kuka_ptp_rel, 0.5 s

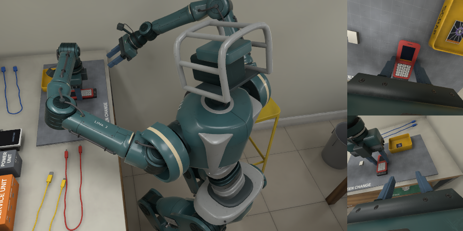R joints 134 11 -147 90 -152 -17 -75, 579 19 96, 42 67 -61, 85 -52 0, 55. L joints 108 31 -107 73 106 -87 98, 560 197 28, 1 0 -100, 85 -53 1, 48. Torso joints 250. Base. Camera -314 570 921, 44 -49 -75, -69 -72 6

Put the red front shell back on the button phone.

R: PTP_REL {A1 0.01, A2 0.03, A3 0.02, A4 0.07, A5 -0.01, A6 0.06, A7 -0.03}
L: PTP_REL {A1 0.12, A2 0.08, A3 0.02, A4 0.18, A5 -0.04, A6 0.00, A7 0.10}
L: GRIP(63.8)
